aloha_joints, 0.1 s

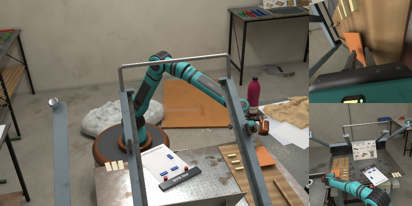R joints -11 23 87 -65 40 -5, 1014 55 39, 71 -46 -53, -45 28 -84, 26. Base. Camera 1735 -1172 1090, -67 55 -49, 66 75 -6
[-0.194, 0.409, 1.527, -1.127, 0.706, -0.089, 0.24, 0.000, 0.000, 0.000]

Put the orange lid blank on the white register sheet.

[-0.186, 0.423, 1.513, -1.129, 0.697, -0.092, 0.24, 0.000, 0.000, 0.000]
